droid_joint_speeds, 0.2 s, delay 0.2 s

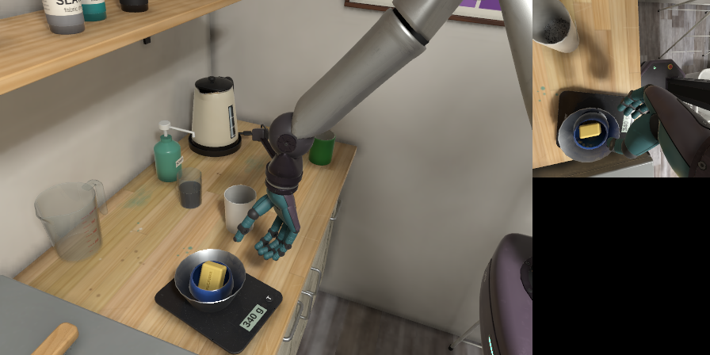R joints 40 50 29 102 -30 33 137, 530 -97 143, 46 51 -73, -49 -54 -69, 49, tips 15 15 125, 21 80 126, 4 79 125, -13 80 122, -28 83 110. Torso joints 807. Camera 325 434 681, 27 -78 -56, -93 -36 5

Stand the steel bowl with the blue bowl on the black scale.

[0.10, -0.11, 0.15, 0.00, 0.01, 0.15, 0.01, 0.00, 0.000, 0.000, 0.000, 0.000, 0.015, -0.009, 0.000, 0.006, -0.004, 0.000, 0.021, -0.004, -0.002, 0.009, -0.008, 0.000]
